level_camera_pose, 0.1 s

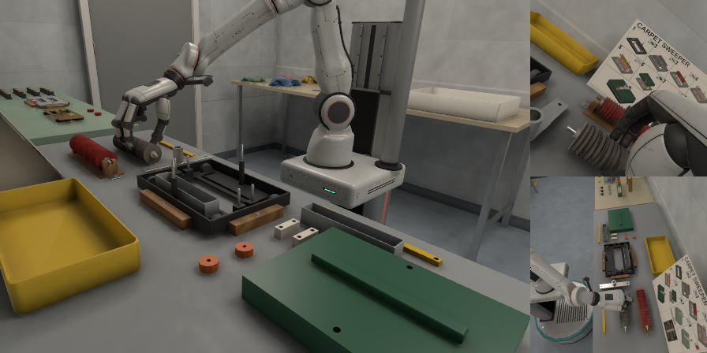R -335 278 967, -17 97 -17, -71 -25 -66, 42, tips 21 34 176, 34 98 178, 9 98 178, -14 60 79, -31 60 72. Camera 1145, 1 35 93, 100 -4 0
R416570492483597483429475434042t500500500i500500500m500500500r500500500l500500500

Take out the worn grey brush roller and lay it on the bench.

R417571491482597483429475434028t504537489i498482495m499484494l501500500
